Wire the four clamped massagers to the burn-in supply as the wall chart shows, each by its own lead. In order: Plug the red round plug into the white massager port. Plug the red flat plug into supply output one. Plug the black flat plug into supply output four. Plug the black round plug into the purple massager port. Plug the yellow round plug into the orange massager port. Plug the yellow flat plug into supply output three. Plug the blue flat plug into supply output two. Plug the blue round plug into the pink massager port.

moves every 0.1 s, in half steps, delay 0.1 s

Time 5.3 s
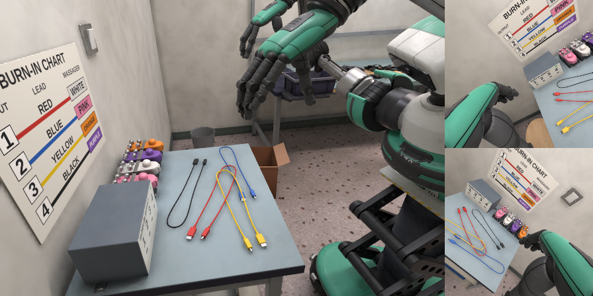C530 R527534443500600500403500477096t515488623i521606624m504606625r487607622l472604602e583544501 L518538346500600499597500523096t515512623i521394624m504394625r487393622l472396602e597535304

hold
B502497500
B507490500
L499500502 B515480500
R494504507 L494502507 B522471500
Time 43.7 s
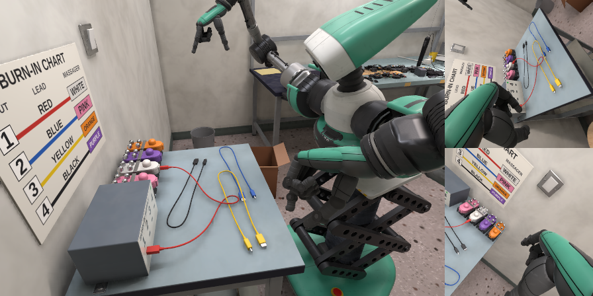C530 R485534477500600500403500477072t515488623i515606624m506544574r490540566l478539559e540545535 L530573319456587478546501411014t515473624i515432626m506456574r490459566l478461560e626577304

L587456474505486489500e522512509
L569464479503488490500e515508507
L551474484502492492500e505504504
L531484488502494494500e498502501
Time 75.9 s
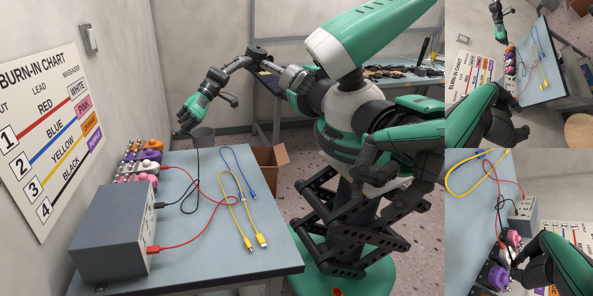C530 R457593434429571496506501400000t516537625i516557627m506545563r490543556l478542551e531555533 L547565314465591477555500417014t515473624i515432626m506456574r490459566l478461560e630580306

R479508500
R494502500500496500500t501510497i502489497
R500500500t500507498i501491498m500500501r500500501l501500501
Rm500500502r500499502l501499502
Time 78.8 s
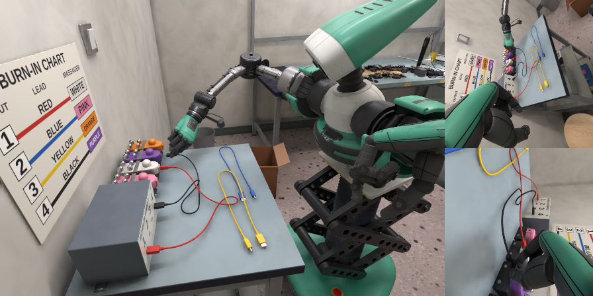C530 R450612434429570492512500401000t515535625i516556627m506544567r490542559l478541554e526560530 L547565314465591477555500417014t515473624i515432626m506456574r490459566l478461560e630580305

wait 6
R500500500499502502500
R498502499499504502500
R496502499
R494500498
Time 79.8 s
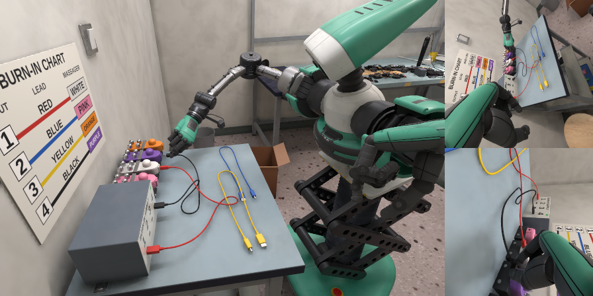C530 R449612434428569493510500401000t515535625i516556627m506544567r490542559l478541554e526560529 L547565314465591477555500417014t515473624i515432626m506456574r490459566l478461560e630580305

R492500498
R490500499
R492500500
R493498502
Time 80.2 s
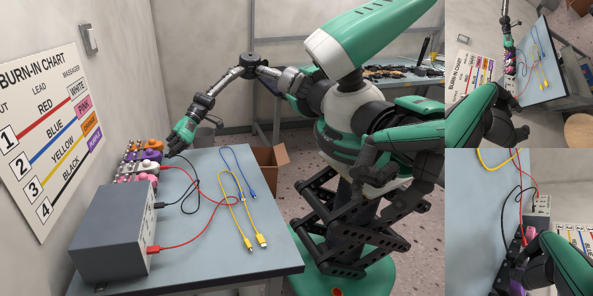C530 R448613433428569493510500401000t515535625i516556627m506544567r490542559l478541554e525560529 L547565314465591477555500417014t515473624i515432626m506456574r490459566l478461560e630580305

R493498502
Rt501512496i502491497m500501499
Rt501514496i502490497m500501498r500500499l500500499
Ri502489497m500501498r500501498l500500498
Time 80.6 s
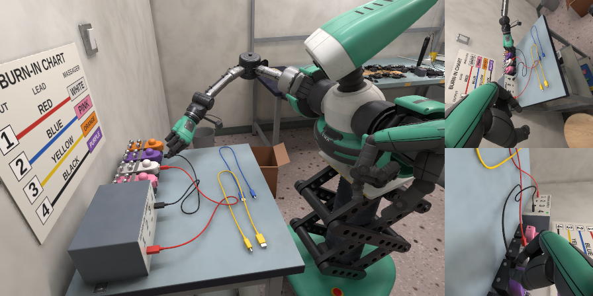C530 R447612433428569493510500401000t516535625i516556627m506544566r490542559l478541554e525560528 L547565314465591477555500417014t515473624i515432626m506456574r490459566l478461560e630580305

R498500501t501515495i501489496m500500498l500501498
Rt501516495i501488496m500500498r500501498
hold
Rl500500499
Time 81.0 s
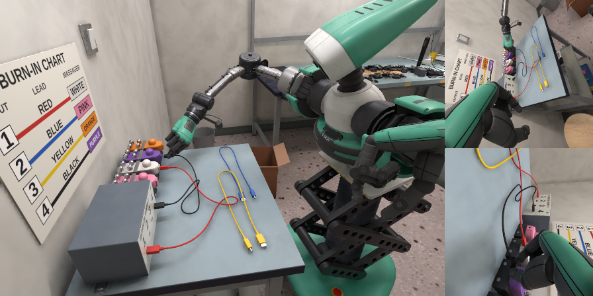C530 R447613434428569493510500401000t516536625i516557627m506545564r490543557l478542552e525560528 L547565314465591477555500417014t515473624i515432626m506456574r490459566l478461560e630580305

Rt502523491i504479492l501500500
R495500503t504531485i506470486
R495500503i504469485
R493500502t503527488i502471487
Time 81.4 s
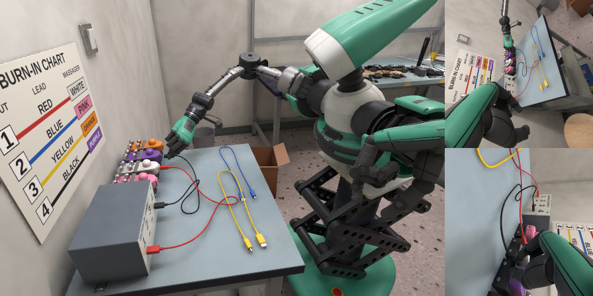C530 R447613434428569493510500401000t516538624i519557627m506545563r490543557l478542551e525560528 L547565314465591477555500417014t515473624i515432626m506456574r490459566l478461560e630580305

R488500505t504528487i505467485l500500499
R486500506
Rt504529486r499500499
Rt504528487
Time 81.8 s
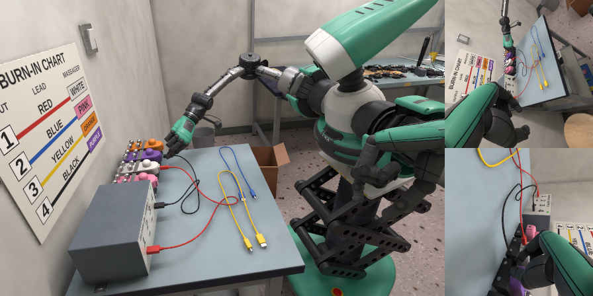C530 R446613434429570492511500401000t515539624i516558627m506545563r490543556l478542551e525560528 L547565314465591477555500417014t515473624i515432626m506456574r490459566l478461560e630580305

R490500505501502502500
hold
hold
R488500505
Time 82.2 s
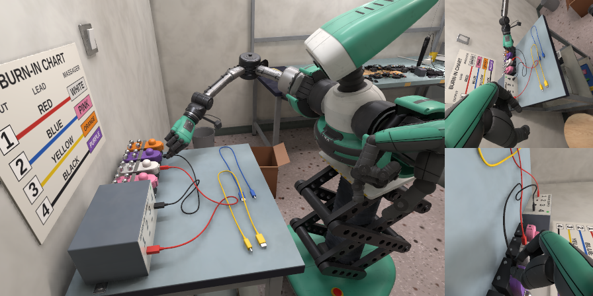C530 R446613434428569493511501401000t515539624i516558627m506545563r490543556l478542551e525560528 L547565314465591477555500417014t515473624i515432626m506456574r490459566l478461560e630580305

hold
R486502506
R483502507
R481502509
R478500510
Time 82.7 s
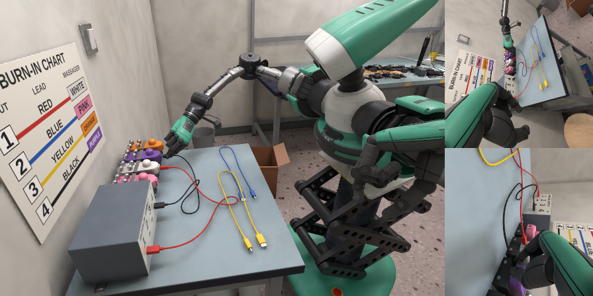C530 R446613434428569493511501401000t516539624i516558627m506545563r490543556l478542551e525560528 L547565314465591477555500417014t515473624i515432626m506456574r490459566l478461560e630580305

R476502510
hold
R484502506
R484502504
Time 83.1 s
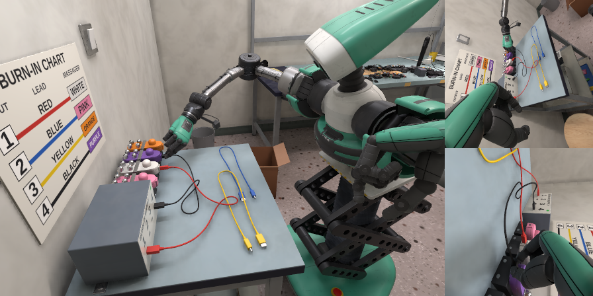C530 R445613434428569493511501401000t516539624i516559627m506545563r490543556l478542551e524561528 L547565314465591477555500417014t515473624i515432626m506456574r490459566l478461560e630580305

R485502502
R485502500
hold
hold
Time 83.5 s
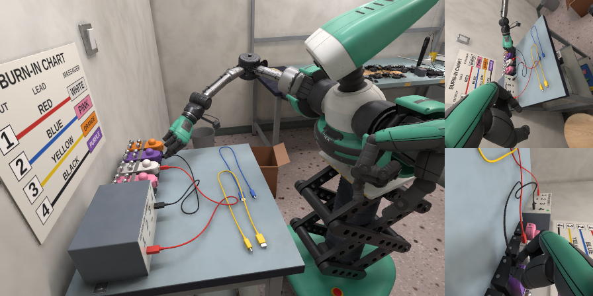C530 R445613434428569493510501401000t516539624i516558627m506545563r490543556l478542551e524560527 L547565314465591477555500417014t515473624i515432626m506456574r490459566l478461560e630580305

hold
R489500503
R493500504
R498500501
R502500501
hold
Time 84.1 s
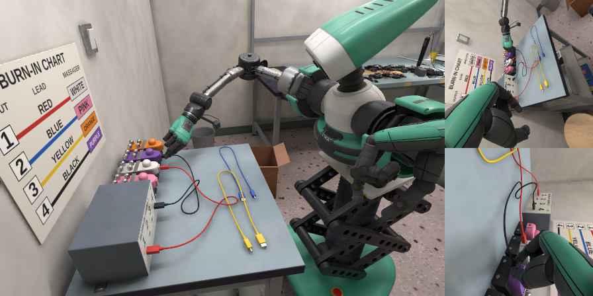C530 R445613434428569493510501401000t515538624i516558627m506545563r490543556l478542551e524560528 L547565314465591477555500417014t515473624i515432626m506456574r490459566l478461560e630580305

hold
Rt505526488i505471487
Rt506529486i506468485
Rt505526488i505471487m500501499
Rt504518493i503480492
Rt503511496i502488496
Rt501504499i500495499m500499500
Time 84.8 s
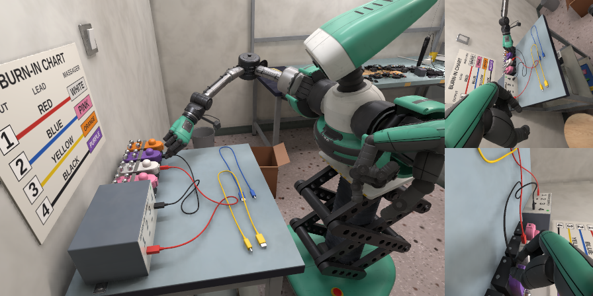C530 R445612434428569493510501400000t516538624i518558627m506546562r490543556l478542551e524560528 L547565314465591477555500417014t515473624i515432626m506456574r490459566l478461560e630580305

Rt499500500i499500500m500499501
Rt499499500i499500500
Rt500499500i500501500
Rt500498500i499503500
Rt500495499i499507499m500500502r500499501l500499501
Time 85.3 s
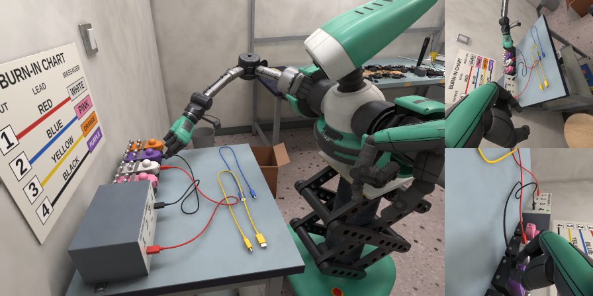C530 R445613434428569493510501400002t515535625i516559627m506545563r490543556l478542551e525560528 L547565314465591477555500417014t515473624i515432626m506456574r490459566l478461560e630580305

Rt500490499i498514498m500499505r500499502l501497503
Rt500493500i498511498m500498505r500498506l500499504
Rt500497500i499502498m500498505r500499504l500499503
Ri500496499m500499504l501500505
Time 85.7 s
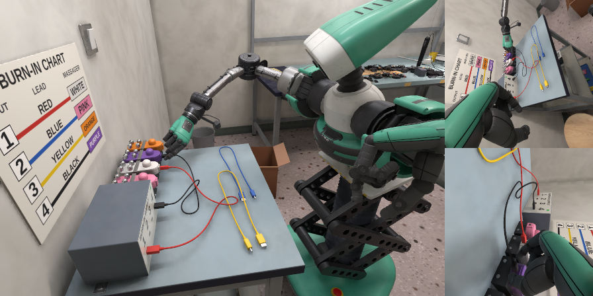C530 R445613434428569493510501400014t515527624i514571626m506543569r490541561l478540554e525560528 L547565314465591477555500417014t515473624i515432626m506456574r490459566l478461560e630580305

Rt500501500i501495500m500500502r501498503l501499504
R500498500m500500502r501498503l501500504
R502492501m500500502r500499503
R504484499
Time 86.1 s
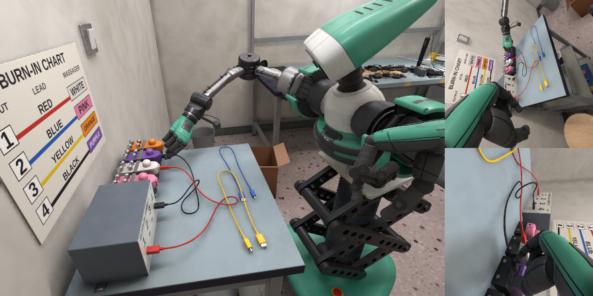C530 R445612434428569493510501400011t515528624i515566626m507542571r491539564l479539559e524560528 L547565314465591477555500417014t515473624i515432626m506456574r490459566l478461560e630580305

R506476500m500501502
R506474500r500501501
R506476502e506488502
R504484499r500501501
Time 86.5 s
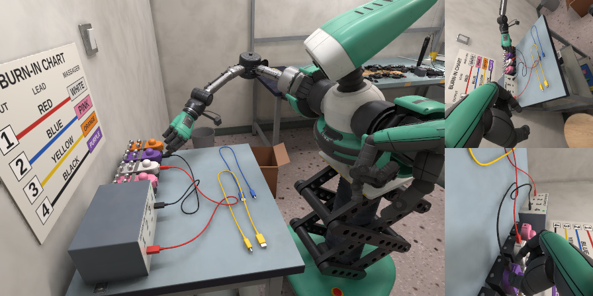C530 R446608434428569493510501400011t515528624i515566626m507543574r490540565l479539559e526559529 L547565314465591477555500417014t515473624i515432626m506456574r490459566l478461560e630580305

hold
R502498501
hold
hold
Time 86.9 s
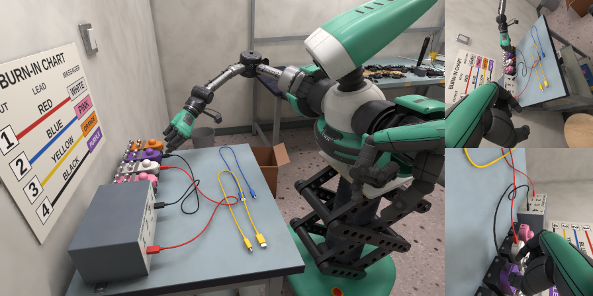C530 R447607434428569493510501400011t515528624i515566626m507543574r490540566l479539559e526558529 L547565314465591477555500417014t515473624i515432626m506456574r490459566l478461560e630580306

hold
R515494500501500498500 L494506507498494499500t500499500i500501500
R532486505499502496500 L485512514496488501500
R551474518499502496500 L474522524493478502500
R562464536500504494500 L465530531491470503500
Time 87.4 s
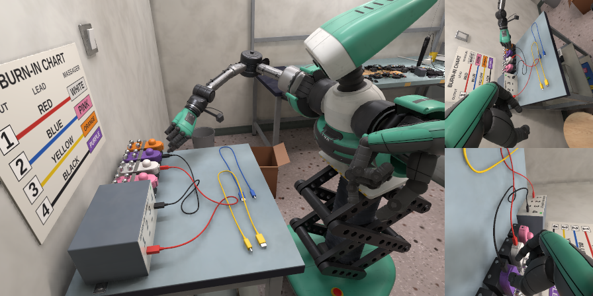C530 R451605435429570494509500400011t515528624i515566626m507543574r490540566l479539559e529558532 L545567316466590473560499420013t515473624i515433626m506456574r490459566l478461560e631580306

R566456559499506489500 L456540541489462503500
R563452582500508485500 L450546548489456503500
R561450596500508485500 L445548552486452504500
R560448600500506485500 L442550554486452504500
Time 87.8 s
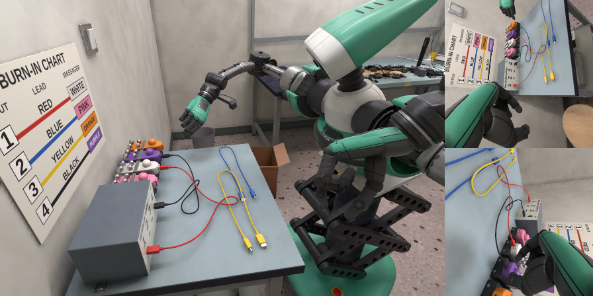C530 R464596448434575497505500400011t515528624i515566626m507543574r490540566l479539559e543563544 L536575323474587458579495439013t515473624i515433626m506456574r490459566l478461560e629578305

R559448601500506485500 L441552551486452506500
R559448601501508484500 L441552551486452506500
R559448601501508484500 L441550551486452506500
R559448603501508484500 L441550551486452504500
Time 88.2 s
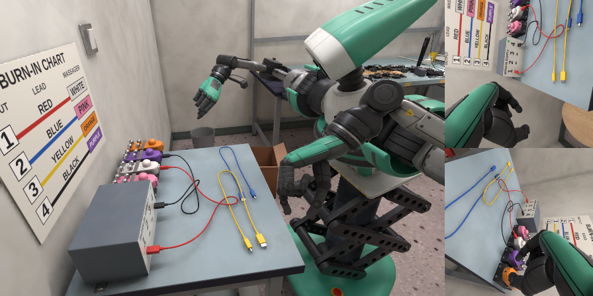C530 R476586468441581499500499400011t515528624i515566626m507543574r490540566l479539559e557573552 L525585333488581443595493470013t515473624i515433626m506456574r490459566l478461560e611570301

R557448603501508484500e531524507 L439552550484452504500e345456514
R557448603501508484500e543526511 L439552549484450504500
R559450601500508485500 L442552547484450506500
R558450599500508485500 L447556545486454506500e361480560
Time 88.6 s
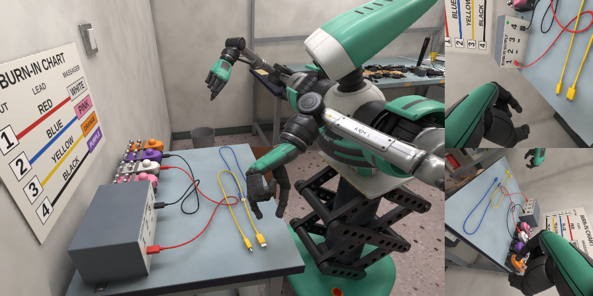C530 R488576488449586502494499400011t515528624i515566626m507543574r490540566l479539559e567580554 L513595342507576435600494504013t515473624i515433626m506456574r490459566l478461560e580562307

R553456589502506486500 L458562535486462504500e390480561
R544462576502506488500e516500503 L470562522489470503500e421476554
R533470556501504490500 L486556511493480502500e453480538
R524478539 L494542505497488503500e474484525
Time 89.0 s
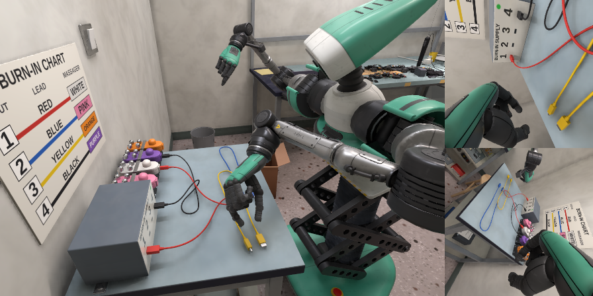C530 R498567505456590504490499401011t515528624i515566626m507543574r490540566l479539559e571582555 L506607348522570432596498529013t515473624i515433626m506456574r490459566l478461560e563558317

R513486521501502496500 L500524500499494502500e491490510
hold
R500498500
L500500500
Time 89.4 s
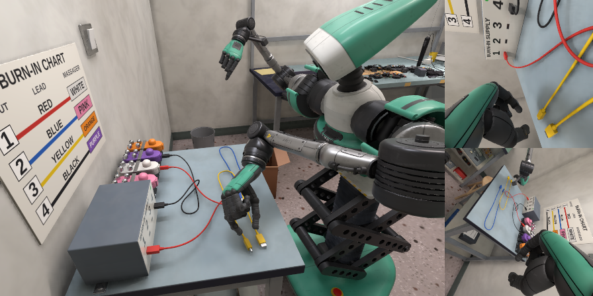C530 R501565509458591505489500401011t515528624i515566626m507543574r490540566l479539559e571582555 L506611348524570433594499533013t515473624i515433626m506456574r490459566l478461560e561557319

hold
L500506500
L500518500e496490507
L500534500e493490508
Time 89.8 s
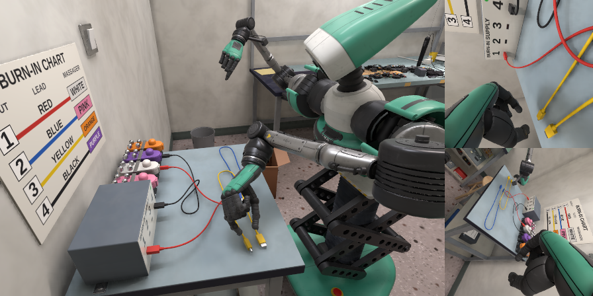C530 R501565509458591505488500401011t515528624i515566626m507543574r490540566l479539559e571581555 L506612348524570433594499533013t515473624i515433626m506456574r490459566l478461560e561557319

L498544499499500502500e489502509
L500546500
L500534500
L502522501
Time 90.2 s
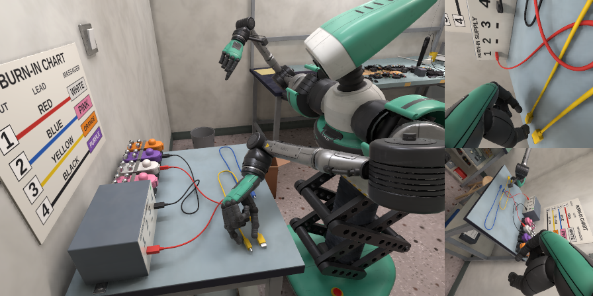C530 R500565509458591505488500401011t515528624i515566626m507543574r490540566l479539559e571581555 L505620348524570433594500533013t515473624i515433626m506456574r490459566l478461560e559557320

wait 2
R500500500
hold
Lt501498500i501504500
Lt501496500i501506500
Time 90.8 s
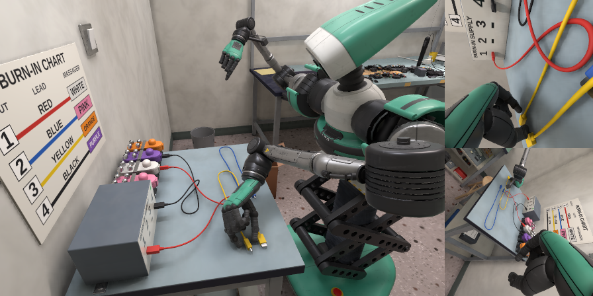C530 R501565509458591505488500401011t515528624i515566626m507543574r490540566l479539559e572581555 L506622349523570433594500533012t514472624i515433626m506456574r490459566l478461560e559558320

hold
Lt500496500i501508499
Lt500496500i501509499
Lt500496500i501509499
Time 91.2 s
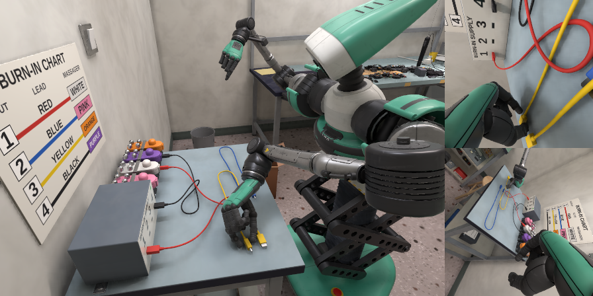C530 R501565509458591505488500401011t515528624i515566626m507543574r490540566l479539559e572581555 L505622349523570432594501533006t515467624i515436626m506456574r490459566l478461560e559558320

Lt500496500i501509499
Lt500496500i501510499
Lt500496500i501510499
Lt500496500i501511498
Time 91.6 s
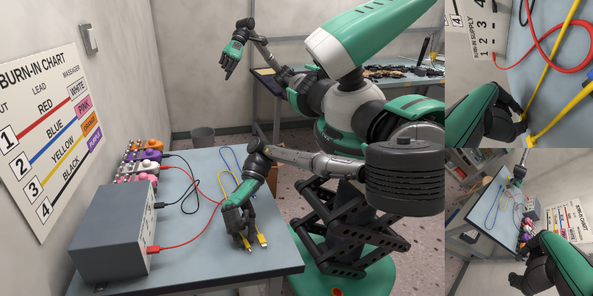C530 R501565509458591505488500401011t515528624i515566626m507543574r490540566l479539559e572581555 L505622349523570432594501533001t515464625i515440627m506456574r490459566l478461560e559558320

Lt501498499i502510497
Lt501493497i502513495m500500498r500500499l501499499
Lt501489496i503517494m500500497r500500497l501499497
Lt501488496m500500497
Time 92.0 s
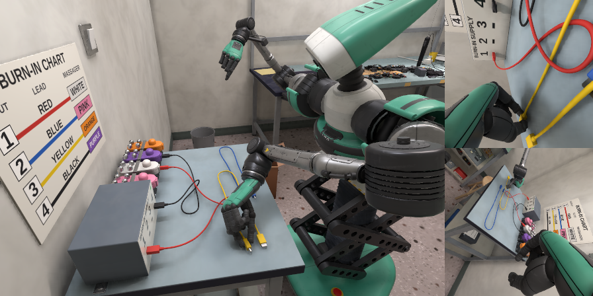C530 R501565509458591505488500401011t515528624i515566626m507543574r490540566l479539559e572581555 L505622349523570432594501533000t515463624i516442627m506456573r490459564l479460558e559558320

Lm500500497r500500497l501500497
Lm500500497r500500497
Lm500500497l500500498
Lm500500497r500500497l500500498
hold
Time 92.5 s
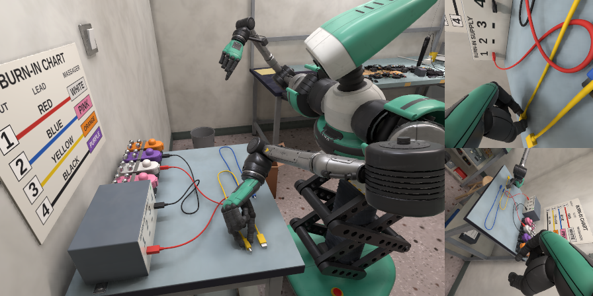C530 R501565509458591505488500401011t515528624i515566626m507543574r490540566l479539559e572581555 L505622349523570432594501533000t515463624i516442627m507456567r490460560l479460554e559558320

L502504499m500500497r500499497l500499498
L502502499
L502490499m500500497l500499498
L502474501501502498500r499499498
L502446501500506500500t501491497i502514495m500499498l500499499
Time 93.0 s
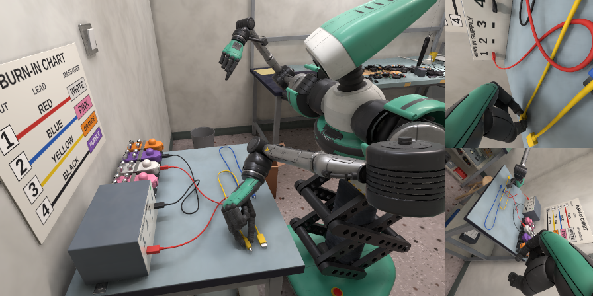C530 R500565509458591505488500401011t515528624i515566626m507543574r490540566l479539559e572581555 L505620348523570433595500532000t515463624i516442627m507456564r490458557l479459552e559558320

Re498500499 L501426504500510500500t501495498i502510497r499499499e526466491
L494412519502518501500t501495499i502508498m500500501r500499501l500500501e523458501
L485414542501526498500t501493498i501508498m500501502r500500502
L474440565501534498500m500501503r500500502l501501502
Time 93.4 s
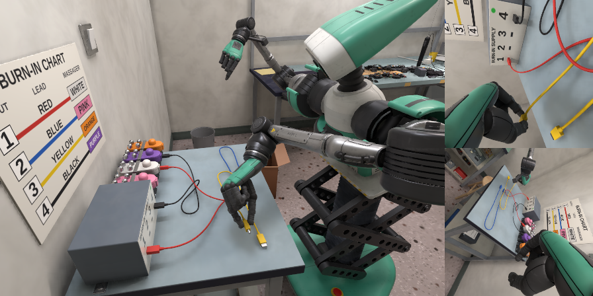C530 R501565509458591505488500401011t515528624i515566626m507543574r490540566l479539559e571582554 L504604352515570431598500521000t515465624i516443627m507455564r490458557l478459552e563550320

L464470583500540500500
L462494593500542500500r500500501e464490535
L461500595500542500500t501491497i501509497e465486540
L460500597502542501500t501490497i502511497m500500499r500500499l500500499
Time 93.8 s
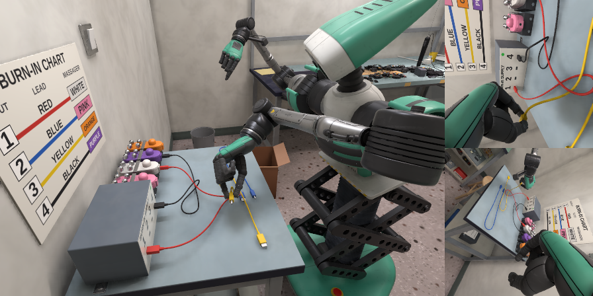C530 R500565509458591505488500401011t515528624i515566626m507543574r490540566l479539559e571582554 L497600367498570429600499496000t515464624i516443627m507456566r490458559l479459553e559548325

L460502597502544501500t501489497i502512496m500499498l500499499
L461502595502544501500t502488496i502513495r500499498l500499498
L462502593502544501500t502487496i502514495m500499498e473502534
L462502593502542501500t502488496e474498538
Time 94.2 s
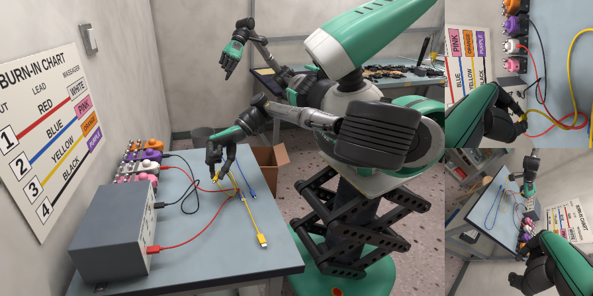C530 R500565509458591505488500401011t515528624i515566626m507543574r490540566l479539559e571582555 L487600389475570433593499464000t515464624i516443626m507455564r490457557l478458552e551547334

L459500594502542501500r500500499
L459500594502544501500
L460502592502544501500
L460502592501544502500e478510533
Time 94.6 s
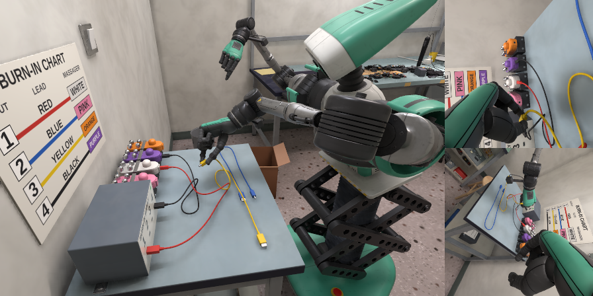C530 R501565509458591505488500401011t515528624i515566626m507543574r490540566l479539559e571582555 L478600409457571444579498438000t515464624i516443626m507455563r490457556l478458551e545549342

L458500592501542502500e477510535
L458500592502542501500e479512535
L458502592502544501500e478516537
L458500592504544501500
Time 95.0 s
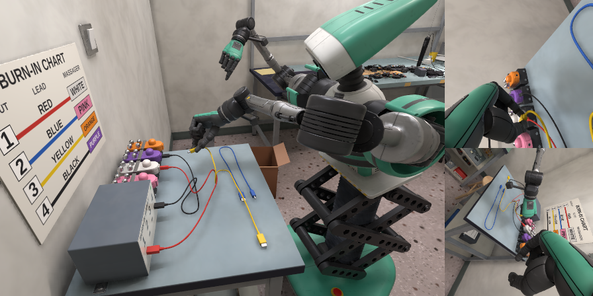C530 R501565509458591505488500401011t515528624i515566626m507543574r490540566l479539559e571582555 L469600428442570458557498418000t515464624i516444626m507455563r490457556l478458551e541551350

L458500590504544501500
L456500589502542501500
L456502585502542501500
L451506567502538501500e485524543
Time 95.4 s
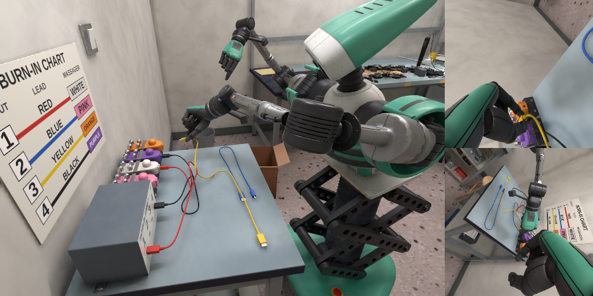C530 R501565509458591505488500401011t515528624i515566626m507543574r490540566l479539559e571582554 L460601447433571477531498405000t514465624i516444626m507455563r490457556l478458551e536555360

L447512543504534501500t504487496i502512496m500500499e488524532
L451514517503524503500e490528520
L462516501502516501500
L478506497
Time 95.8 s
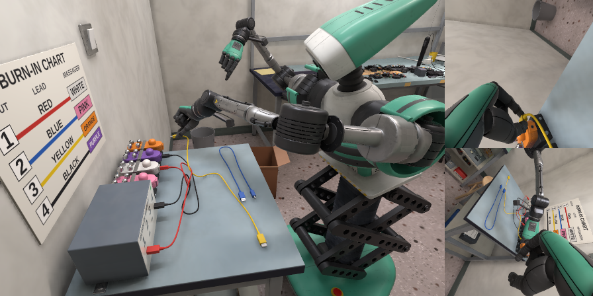C530 R500565509458591505488500401011t515528624i515566626m507543574r490540566l479539559e571582555 L452603453430571489514499401001t515465624i516444626m507455563r490457556l478458551e534559365

L492504498502504501500
Lt503488497i502510497
Lt502492498i501507498m500500501
Lt502493498i501507498m500501502r500500501l500500501
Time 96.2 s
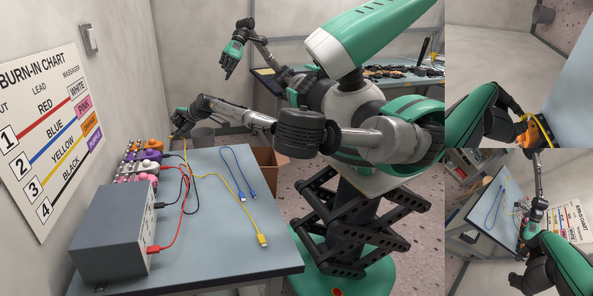C530 R501565509458591505488500401011t515528624i515566626m507543574r490540566l479539559e571581555 L450604453430571492512500401001t515465625i516443627m507455563r490457556l478458551e534562365

Lt502492498m500501503r500501502l500501502
Li501507498
Lm500500502r500500502
hold
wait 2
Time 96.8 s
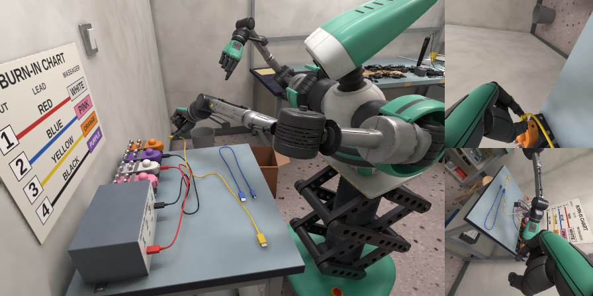C530 R500565509458591505488500401011t515528624i515566626m507543574r490540566l479539559e571581555 L450604453430571492512500401001t515465625i516443627m507455566r490458559l478459553e534562365

hold
L499516502499494498500
L498532501499488496500
L490538499500488494500
L484530497501490496500e495530511
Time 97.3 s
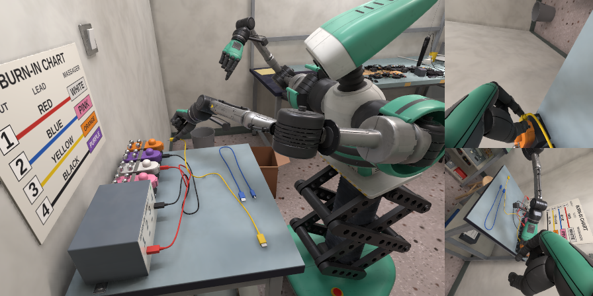C530 R501565509458591505488500401011t515528624i515566626m507543574r490540566l479539559e571581555 L450608453432572488517500401001t515465625i516443627m507455566r490458559l478459553e533563367

L484520497e493536508
L486510498e496528505
L488500498e496520507
L490498499e498516506
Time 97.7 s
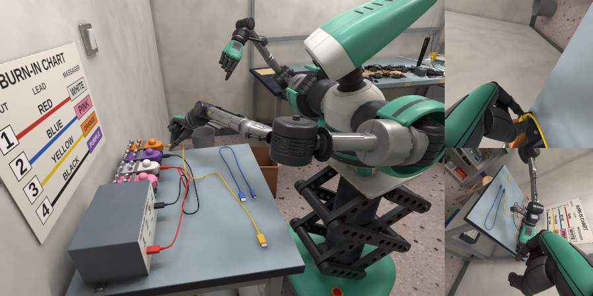C530 R500565509458591505488500401011t515528624i515566626m507543574r490540566l479539559e571582555 L446612452433573486520500402001t515465625i516443627m507455566r490458559l478459553e532569369

L492500498e499512504
L492500498
hold
Lt502491497
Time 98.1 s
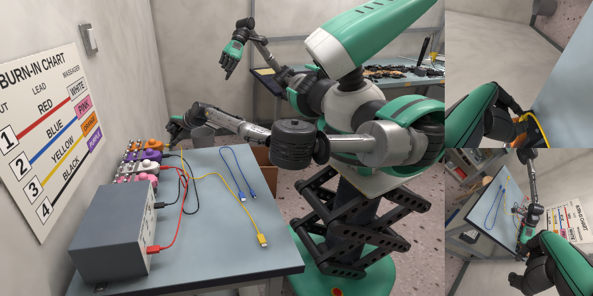C530 R501565509458591505488500401011t515528624i515566626m507543574r490540566l479539559e571581555 L445611452433573486520500402001t515465625i516443627m507455566r490458559l478459553e532571369

Lt502489496i501508497m500500499r500500499l501500500
Lt502488496i501510497m500500498r500500498l501499499
Lt502487496i502511496
L499498498t502481493i503519493
